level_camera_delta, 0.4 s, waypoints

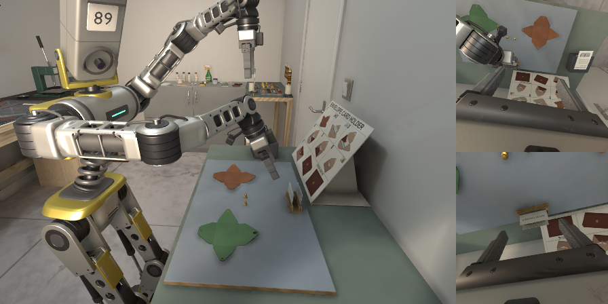R 141 353 742, 47 88 -3, 7 0 100, 100. L 69 85 876, 8 100 0, 16 -1 99, 100. Base. Camera 494, 0 38 93, 100 0 0

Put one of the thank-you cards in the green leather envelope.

R505515500501500500500 L540590560497496483500 B500500500
